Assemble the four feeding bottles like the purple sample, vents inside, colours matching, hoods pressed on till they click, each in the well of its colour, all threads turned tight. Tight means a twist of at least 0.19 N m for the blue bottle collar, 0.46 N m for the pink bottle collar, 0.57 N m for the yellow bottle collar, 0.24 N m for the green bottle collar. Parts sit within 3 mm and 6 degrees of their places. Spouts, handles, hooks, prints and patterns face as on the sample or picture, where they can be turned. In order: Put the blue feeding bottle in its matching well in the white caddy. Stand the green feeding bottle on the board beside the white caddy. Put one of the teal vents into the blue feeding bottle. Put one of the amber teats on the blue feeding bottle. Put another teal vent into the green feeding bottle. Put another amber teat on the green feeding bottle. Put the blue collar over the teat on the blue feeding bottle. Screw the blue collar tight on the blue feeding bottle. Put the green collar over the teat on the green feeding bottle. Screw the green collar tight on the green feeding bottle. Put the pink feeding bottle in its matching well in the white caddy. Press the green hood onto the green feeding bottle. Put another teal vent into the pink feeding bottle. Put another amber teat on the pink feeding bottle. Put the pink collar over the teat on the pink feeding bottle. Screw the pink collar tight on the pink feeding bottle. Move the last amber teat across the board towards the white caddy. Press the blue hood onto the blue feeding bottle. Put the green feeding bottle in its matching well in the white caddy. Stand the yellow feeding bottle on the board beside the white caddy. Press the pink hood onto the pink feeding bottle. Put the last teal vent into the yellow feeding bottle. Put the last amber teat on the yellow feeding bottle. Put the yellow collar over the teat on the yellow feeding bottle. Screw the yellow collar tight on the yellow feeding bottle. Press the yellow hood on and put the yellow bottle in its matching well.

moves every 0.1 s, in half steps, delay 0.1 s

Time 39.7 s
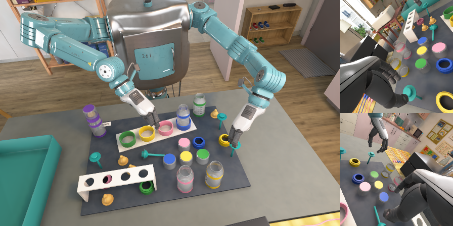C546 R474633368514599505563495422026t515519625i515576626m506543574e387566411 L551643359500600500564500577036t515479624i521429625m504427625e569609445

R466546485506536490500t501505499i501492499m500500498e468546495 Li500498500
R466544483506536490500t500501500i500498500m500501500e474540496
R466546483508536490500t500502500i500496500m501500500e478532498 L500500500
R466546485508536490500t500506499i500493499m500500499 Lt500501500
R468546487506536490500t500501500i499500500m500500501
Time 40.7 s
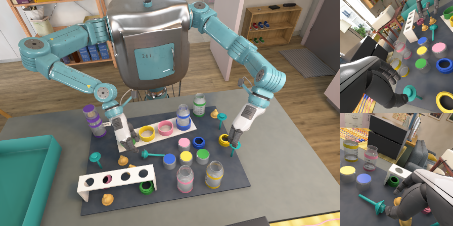C546 R459656361534594501506499400020t515523624i515571625m506544574e377586410 L551644359500600500563500577037t515479624i521427625m504427625e569609445

R498510500502508498500
hold
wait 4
R502502500 L502500502
hold
hold
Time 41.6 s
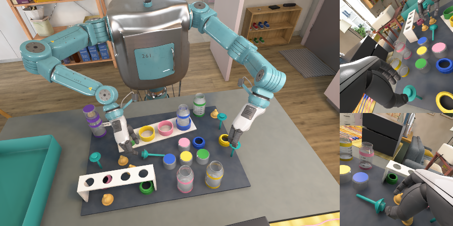C546 R459658361535594500502500400020t515523624i515571625m506544574e378587410 L552643359500600500564500577037t515479624i521427625m504427625e569609446

hold
R504516502
R510532502e516512492
R516544500e524518488 L500500500
R516544500
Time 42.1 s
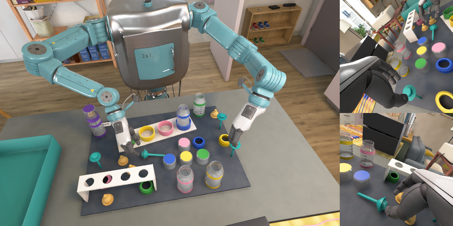C546 R461662361535594500502500400020t515523624i515571625m506544574e380589408 L552643359500600500563500577037t515479624i521427625m504427625e569609446

R514540502
R510526500
R506512500
hold
R500500500
